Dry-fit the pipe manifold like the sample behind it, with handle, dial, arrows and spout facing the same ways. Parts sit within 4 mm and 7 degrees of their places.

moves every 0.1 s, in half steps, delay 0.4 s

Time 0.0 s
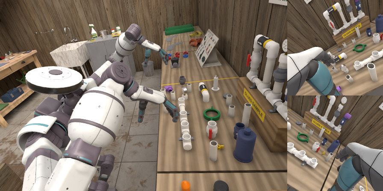C532 R492616389500600500600500493119t521486652i530630654m506630655e424601291 L499610527501600500400501507119t522514652i530370654m506370654e412620603

hold
R500496500 L500496500
R498488500e509506504 L498488500e509500498
R498476500e513504506 L498476500e511496494
R498466500e513492508 L498466500e511486494
R500458500e509480508 L498458500e510476492
R498448500e506470509 L498448500e512470492
R498444502e506468509 L500442500e516468489
R500442502500500498500e506466511 L500442500e516468489
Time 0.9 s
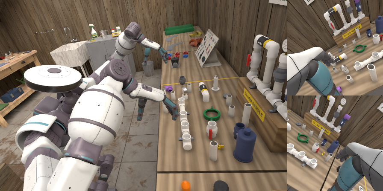C532 R492612389500600500600500493119t521486652i530630654m506630655e426602291 L499606527501600500400501507119t522514652i530370654m506370654e413620602

R502452500e503468507 L502452500500500498500e510468492
R502456498e501466506 L502456500e507468493
R500460500e501468504 L500462500e505468495
R498460500e501468506 L498460500e508468491
R500456500e501464506 L500456500e507466493
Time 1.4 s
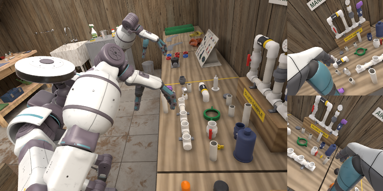C532 R492597389500600500600500493119t521486652i530630654m506630655e428593294 L499591527501600499400501507119t522514652i530370654m506370654e417610599

R500458500e501464504 L500458500e507466493
R500460500e501466504 L500460500e505466493
R500456500e499462504 L500456500e505462493
R500450500e501458506 L500450500e508460491
R500450500e499458506 L500452500e506458491
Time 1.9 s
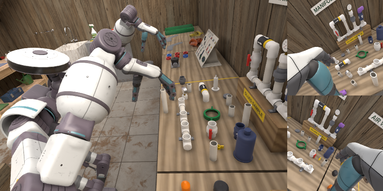C532 R492587389501600500600499493119t521486652i530630654m506630655e428586295 L499581527501600500400502507119t522514652i530370654m506370654e418604598

R500452500e499458506 L500452500e505460493
R500456500e497460504 L500454500e505462493
R500454500e499460504 L500456500e508464491
R502456500e497460504 L500456500e503462492
R502456500e497458504 L500456500e503460492
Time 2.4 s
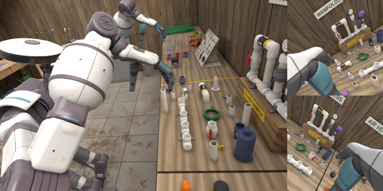C532 R492576389500600500600500493119t521486652i530630654m506630655e428576296 L499569527501600500400501507119t522514652i530370654m506370654e420594596

R500456500e497460504 L500456500e503462492
R500462500e497464504 L502462500e506468491
R502472500e497472504 L502470500e503474492
R502484500e496478501 L502484498500500502500e499480494
R502494500500500502500e498492502 L504496499e501496496
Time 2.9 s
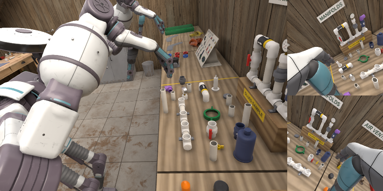C532 R492564389500600500600500493119t521486652i530630654m506630655e427566297 L499558527501600500400501507119t522514652i530370654m506370654e421585594

R502500500
hold
R500494500
L498496502
hold
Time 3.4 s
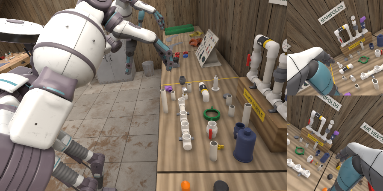C532 R492559389500600500600500493119t521486652i530630654m506630655e426559298 L499553527501600499400501507119t522514652i530370654m506370654e421579592

L498498500
Li501500500m501500500
Li503500500m502500500
Li503500500m503500500
hold
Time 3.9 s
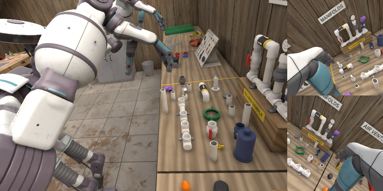C532 R492559389499600500600501493119t521486652i530630654m506630655e426560298 L499553527501600499400501507119t522514652i530370654m506370654e422579592

hold
hold
hold
L510532500500490500500t500499500i501504501m500501500e479494512
L518566499502478500500t500496501i501507501m500505500e468500521
L522594500502472500500t500493501i500509500m500508500e468514519
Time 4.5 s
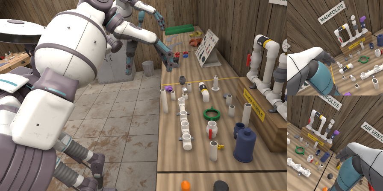C532 R492559389499600500600501493119t521486652i530630654m506630655e426560298 L499553527501600499400501507119t522514652i533371654m509370654e422579592

L523604498500470500500t500491501i500510500m500510500
L525606498500470500500t500490500i500510500m500510500
L525608498500470500500t500490500i500510500m500510500
L523606498500470498500t500490500i500510500m500510500
L523606498500470498500t500489500i500510500m500511500
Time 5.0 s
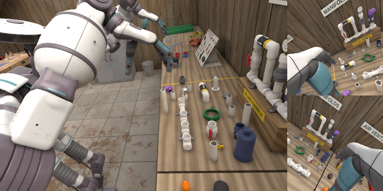C532 R492559389499600500600501493119t521486652i530630654m506630655e426559298 L503567527500600500400500492109t522508653i534380655m509376654e417580595

L521606498500470500500t500489500i500510500m500511500e499532496
L523606498500470500500t500489500i500505500m500511500e503532492
L523606498502470500500t500491500i500505500m500505500e508536489
L523608498502470500500t500497500i500504500m500505500e511542486
L523608498502470500500t500498500e513542482
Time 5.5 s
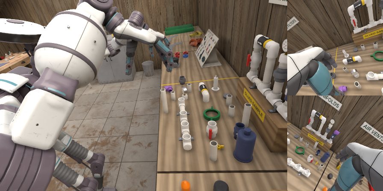C532 R492559389499600500600501493119t521486652i530630654m506630655e426559298 L509597527500600500407500463072t522489653i534398655m509395654e414591595

L523606498500470498500m500502500
L523606498500470498500t500491499i500505499m500504499
L522606500502470500500t500498500i500501500m500501500
L523606498502472500500i500499500
L523606498500472500500e520546469
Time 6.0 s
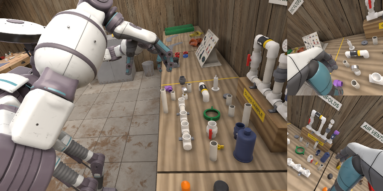C532 R492559389499600500600501493119t521486652i530630654m506630655e426559298 L515622526499600500419499442058t522482653i533404655m509403654e417599592

L520604500500472498500e518542471
L516592499502474498500e515540472
L508558499502484498500
hold
hold
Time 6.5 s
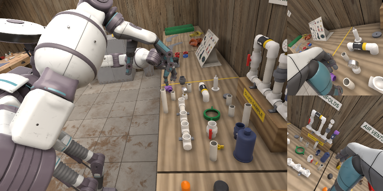C532 R492559389499600500600501493119t521486652i530630654m506630655e426559298 L521650526499600499437499423054t522479653i534405654m509405654e421612585

L498498498500500500500
hold
L502506500t500498500i500501500m500502500
L504538501t500495500i500505500m500505500
L504570501t500492500i500508500m500508500
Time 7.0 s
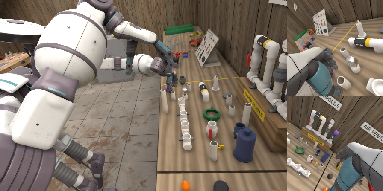C532 R492559389499600500600500493119t521486652i530630654m506630655e426559298 L522660526500600500445500417054t522479653i534404654m509405654e423617582

L500582498t500490500i500510500m500510500
L502566500t500490500i500510500m500511500e491518496
L500540500t500490500i500511500m500510500
L500514500t499497500i500504500m500505500
Lt500500499i500499500m500501500
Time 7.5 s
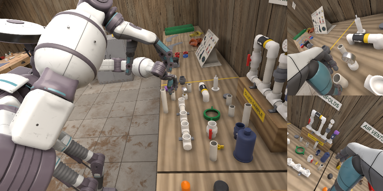C532 R492559389499600500600501493119t521486652i530630654m506630655e426560298 L523669526499600500445500417042t522473653i534411654m509411654e422620581

Lt501494498i499501499m500503498
Lt501487496i499505498m500506497
Lt501489498m500505498
hold
Lt500490498
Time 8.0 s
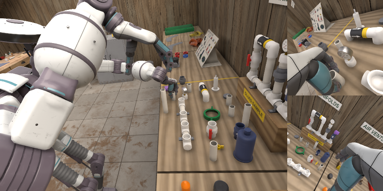C532 R492559389499600500600501493119t521486652i530630654m506630655e426559298 L523676526500600501445500417028t522467653i534419655m509420655e421623580

hold
Lt500489497
hold
Li499505499m500506498
Lt500489497
Lt500488497i499506499
L500494500
L500462500500506500500
L502426498500512500500t500487497
L507402485500522500500i499507498m500507497
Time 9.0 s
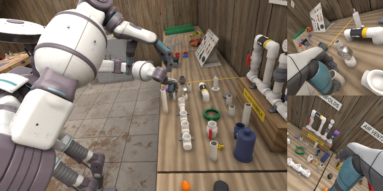C532 R492559389499600500600501493119t521486652i530630654m506630655e426559298 L523676526500600500445500417025t522465653i533419654m509420654e421623580

L513402464500532502500t500486496e517460507
L524416437500538502500e532468492
L531432418500538502500e545480474
L536452403500538502500e552494461
L538464403498538502500e550496458
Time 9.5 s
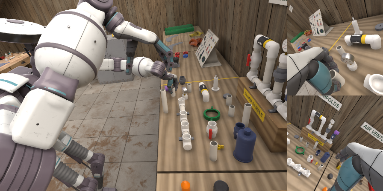C532 R492559389499600500600501493119t521486652i530630654m506630655e426559298 L523664525500600501438500421025t522465653i533419654m509420654e422619582

L530492424498530500500e535504466
L519516451498522500500e516510479
L508520477
hold
hold
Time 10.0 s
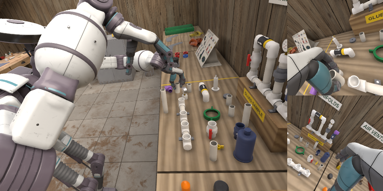C532 R492559389499600500600501493119t521486652i530630654m506630655e426559298 L531647504498600501415499447025t522465653i533420654m509420654e433614575

hold
L500520498501502496500
L500538498499502496500
L500540500
L502522502
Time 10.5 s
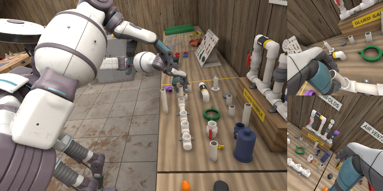C532 R492559389499600500600501493119t521486652i530630654m506630655e426559298 L533649497499600501411499455025t522465653i533420654m509420654e435615572

L500514500500498498500
L500512500
L500512498
L500512500
hold
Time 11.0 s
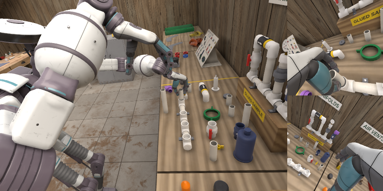C532 R492559389499600500600501493119t521486652i530630654m506630655e426559298 L533656497500600500410500456025t522465653i533420654m509420654e433618572

hold
hold
hold
L500510500
L500518500
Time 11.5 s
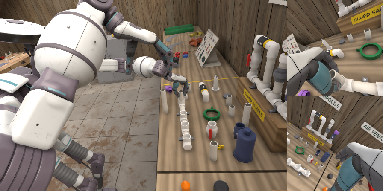C532 R492559389499600500600501493119t521486652i530630654m506630655e426559298 L533659497501600500411501455025t522465652i533420654m509420654e432619572

L500524500
L500518500
L498512500e500496502
Le502494502
hold
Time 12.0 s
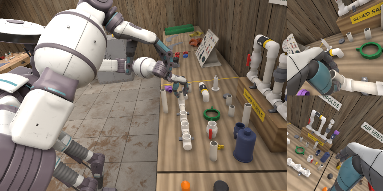C532 R492559389499600500600501493119t521486652i530630654m506630655e426559298 L533661497501600500411501455025t522465652i533420654m509420654e432620572

hold
L500500500t500490498i500506499m499506499
L500498500t500497500i500502500m500502500
L500496500t500501500i499500500m501500500
L500496500i499499500m500499500
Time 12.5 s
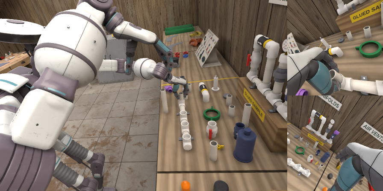C532 R492559389499600500600501493119t521486652i530630654m506630655e426560298 L533663497501600500411501455025t522465652i533420654m509420654e432620572

L500496500t500500499m500499499
L500494500t500500499i500499500
L500480500t500502500i500497500m500497500
L500462500t500507500i500492499m500491500
L500446500t500510501i500490500m500489500
L500436500
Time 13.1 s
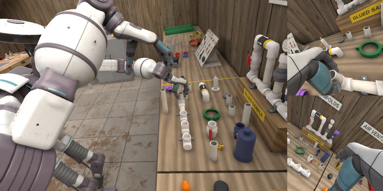C532 R492559389499600500600501493119t521486652i530630654m506630655e426559298 L533662497501600500411501455029t522467653i533418655m509418654e432620572

L498430500e514470501
L498432498t500501500e514468501
L500454500
L500482500
hold
